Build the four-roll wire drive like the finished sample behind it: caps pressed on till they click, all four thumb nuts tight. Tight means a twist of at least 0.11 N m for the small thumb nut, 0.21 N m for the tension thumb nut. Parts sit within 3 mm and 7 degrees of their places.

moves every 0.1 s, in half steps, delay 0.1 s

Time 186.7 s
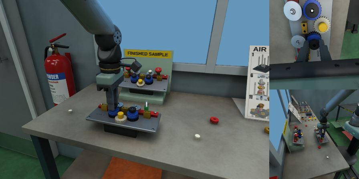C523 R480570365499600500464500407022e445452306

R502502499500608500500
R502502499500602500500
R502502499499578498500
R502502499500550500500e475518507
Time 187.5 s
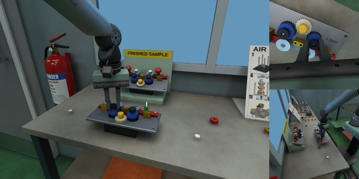C523 R480570365500600501401500484022e433459308

R501500498500500500509
hold
hold
R499502502498494499500
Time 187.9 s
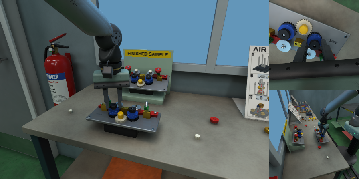C523 R480570365500600501401500484031e433458308

R500500500498468499500
R500500500500440500500
R502500499501416502500
R500500500500400500500
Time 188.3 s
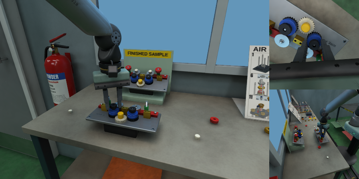C523 R480570365500600500408500461031e435457308

R500500500500394500500
R500500500500394500500
R501500502500394500500
R500498500500394500500
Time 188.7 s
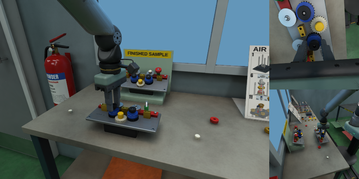C523 R480570365500600500463500407031e445453306

R500500500500394500500
R499500498500392500500
R500500500500394500500e530492494
R500500500500394500500
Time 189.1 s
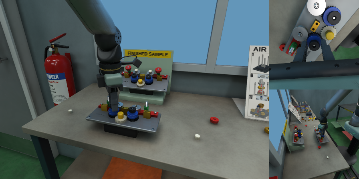C523 R480570365500600500544500410031e453449304

R498500501500394500500
R500498500500394500500
R500500500500394500500
R500500500500394500500
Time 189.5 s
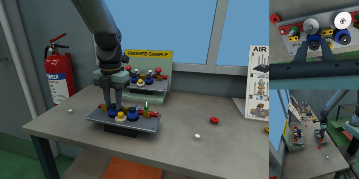C523 R480570365500600500596500471031e460448303

R500500500500394500500
R500500500500394500500
R500500500500394500500
R500500500500394500500
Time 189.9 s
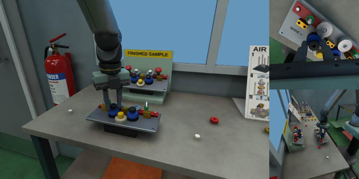C523 R480570365500600500587500550031e468447302

R500500500499394498500e522500498
R500500500499394498500
R500500500500392500500
R502500499500394500500
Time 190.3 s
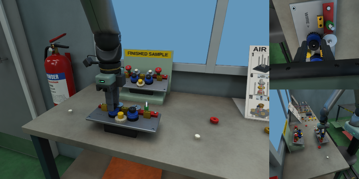C523 R480570365500600500522500598031e474447301

R500500500500394500500
R500500500500396500500
R502500499500410500500
R500500500500428500500
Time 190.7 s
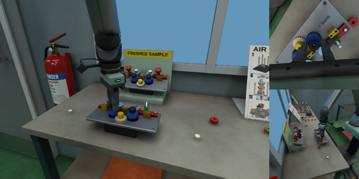C523 R480570365500600500444500583031e481448300

R498500501500458500500
hold
hold
R500502500500500500483
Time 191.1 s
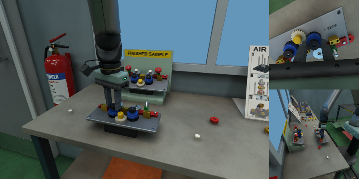C523 R480570365500600500419500558031e485448300

hold
R500500500
hold
R500500500500504500492
R500500500500518500500
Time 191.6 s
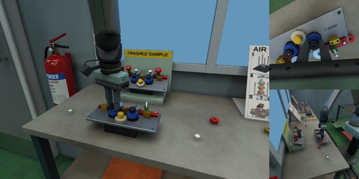C523 R480570365500600500419500558022e485448300

R500500500500536500500e482498503
R500500500500566500500
R500500500500594500500
R500500500500606500500
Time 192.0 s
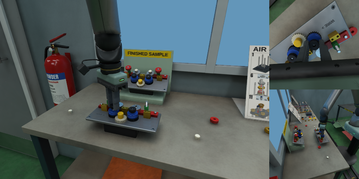C523 R480570365500600500440500580022e481448300

R500500500500606500500
R500500500501606502500
R500500500500606500500
R501500502500606500500
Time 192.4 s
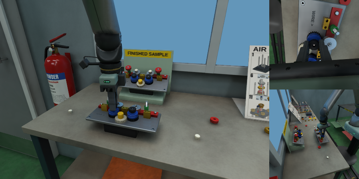C523 R480570365500600500517500599022e475447301

R501500502500606500500
R501500502500608500500e462502506
R501500502502608499500
R501500502502606499500
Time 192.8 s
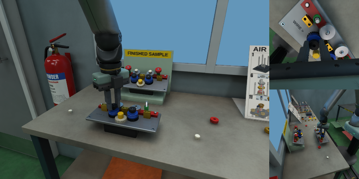C523 R480570365500600499584500554022e468447302

R501500502500606500500
R501500502500606500500
R501500502502606499500
R501500502502606499500
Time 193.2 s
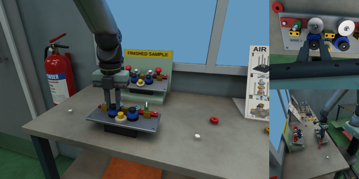C523 R480570365500600500597500475022e461448303

R501500502500606500500
R502500501500606500500
R502500501500608500500e459512509
R502500501499608498500
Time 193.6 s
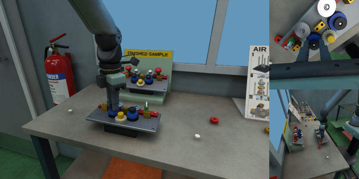C523 R480570365499600500548500412022e454449304

R502500501499606498500
R502500501500606500500
R502500501500606500500
R502500499499606498500
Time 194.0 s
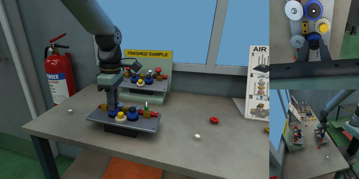C523 R480570365499600500468500405022e445452306

R502500499499602498500
R502500499500578500500
R502500499500550500500
R502500499499524498500
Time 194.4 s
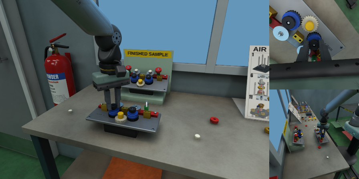C523 R480570365500600500413500450022e438456307

hold
R502500499500500500500
hold
R502500499500500500515
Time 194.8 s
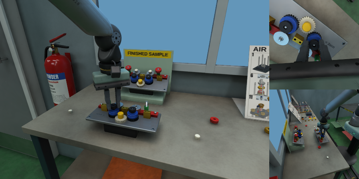C523 R480570365500600500408500460022e436457307

R502500499500500500509
hold
hold
R498500501500494500500
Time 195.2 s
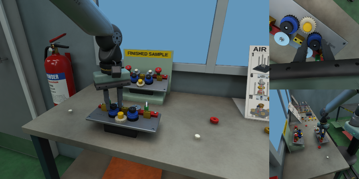C523 R481570365500600500408500461031e437457307

R498500501500470500500e504498499
R500500500500440500500
R500500500500416500500
R502500499499400498500
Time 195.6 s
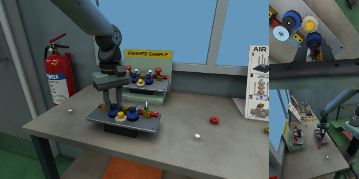C523 R480570365500600500420500440031e438456307

R500500500500394500500
R500500500500394500500
R500500500500394500500
R498500501500392500500
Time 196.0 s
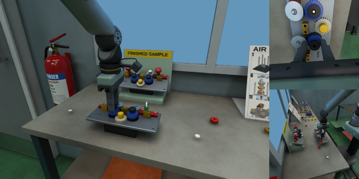C523 R480570365500600500487500401031e447452305

R500500500500394500500
R500500500500394500500
R500500500500394500500
R500500500500394500500e528494495
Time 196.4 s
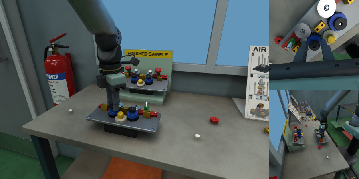C523 R480570365500600500564500423031e456449304

R500498500500394500500
R500500500500394500500
R502500499500394500500
R500500500500394500500
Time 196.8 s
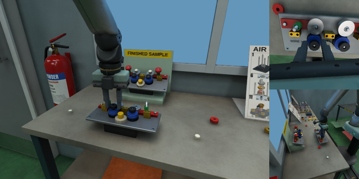C523 R480570365500600500600500495031e462448303

R500500500500394500500
R500500500500394500500
R500500500500394500500
R500500500500394500500
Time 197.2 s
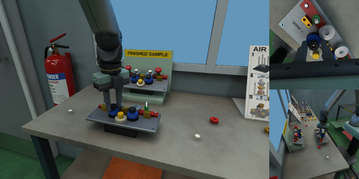C523 R480570365500600500572500570031e470447302

R500500500500394500500
R500500500500394500500e522500496
R500500500500394500500
R498500499500394500500
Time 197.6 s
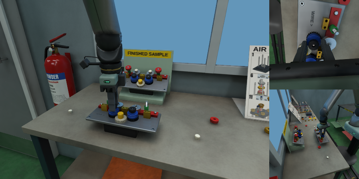C523 R480570365500600500497500600031e476447301

R502500499500394500500
R500500500500396500500
R500500500500408500500
R500500500500426500500
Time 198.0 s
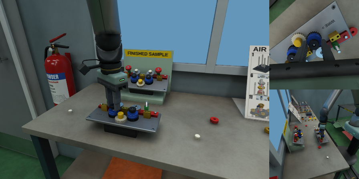C523 R480570365500600500425500567031e483448300

R500500500500458500500
hold
hold
R500500500501502502483
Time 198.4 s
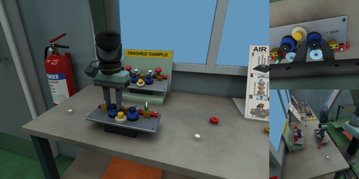C523 R480570365500600500407501536031e486449300

hold
R500500500500500500500
hold
R500500500500504500500
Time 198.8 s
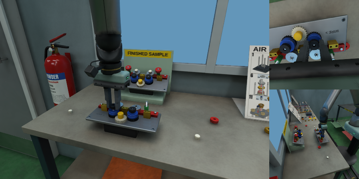C523 R480570365500600500407500537022e487449300

R500500500500518500492
R500500500500536500500
R500502500500566500500
R500502500500594500500
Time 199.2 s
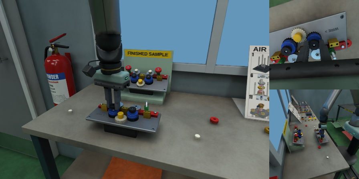C523 R480570365500600500413500550022e485449300

R500502500500604500500
R500502500500606500500
R500502500500606500500
R500502500500606500500e460498506
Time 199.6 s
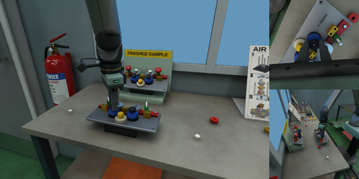C523 R480570365500600500472500596022e479448300

R500502500500608500500
R501502502500608500500
R501502502500606500500
R501502502500606500500
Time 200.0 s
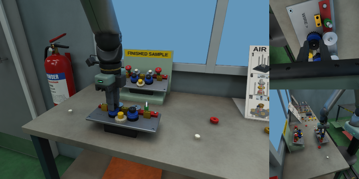C523 R480570365500600500552500586022e471447301

R501502502500606500500
R501502502500606500500
R501502502500606500500
R501502502500606500500
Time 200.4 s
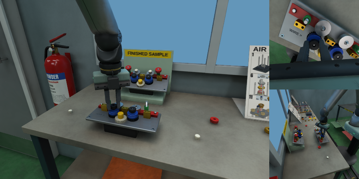C523 R480570365500600500598500520022e465447302

R501502502500606500500
R501502502500608500500
R501502502500608500500e461508508
R501502502500606500500
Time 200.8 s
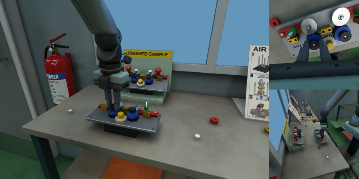C523 R480570365500600500581500442022e458448303

R502502501500606500500
R502502501500606500500
R502502501500606500500
R502502501500606500500
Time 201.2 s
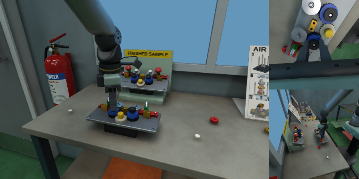C523 R480570365500600500513500401022e450451305

R502502501502608499500e457518509
R502502501502602499500
R502502499500578500500
R502502499499550498500
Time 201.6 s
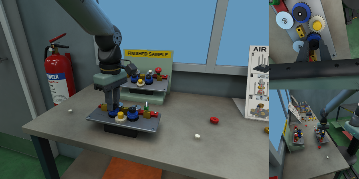C523 R480570365499600500437500422022e441454307

R502502499499524498500
hold
hold
R502502499500500500515
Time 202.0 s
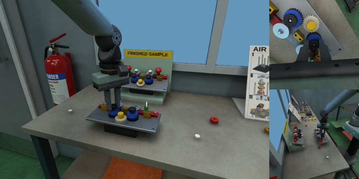C523 R480570365500600500421500439022e438456307

R502502499500500500509
R500500500500494500500
R498500501500468500500
R500500500502440499500
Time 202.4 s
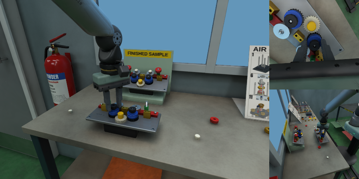C523 R480570365500600500422499438031e439456307

R500500500502416499500
R500498500500400500500
R500498500499394498500
R500500500500394500500
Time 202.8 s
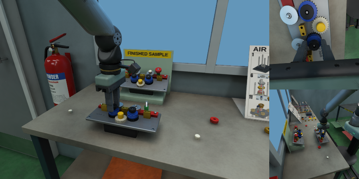C523 R480570365500600500471500404031e446452306

R500500500500394500500
R501500502500394500500
R500500500500394500500e528494495
R500500500500394500500
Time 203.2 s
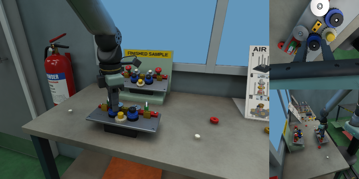C523 R480570365500600500550500414031e454449304

R500500500500392500500
R502498499500394500500
R500500500500394500500
R498500501500394500500
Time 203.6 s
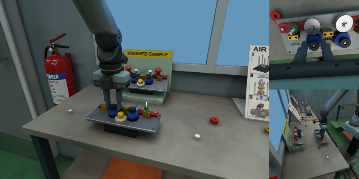C523 R480570365500600500598500478031e461448303

R500500500500394500500
R500500500500394500500
R500500500500394500500
R500500500500394500500
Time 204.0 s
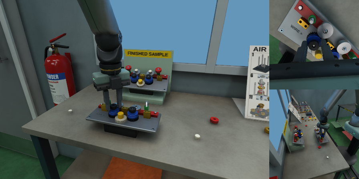C523 R480570365500600500582500557031e468447302

R500500500500394500500
R500500500500394500500
R500500500500394500500e524500496
R499500498500392500500
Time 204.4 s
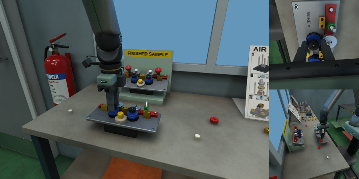C523 R480570365500600500514500599031e476448301

R499500498500392500500
R502500499500394500500
R500502500500394500500
R500502500500396500500
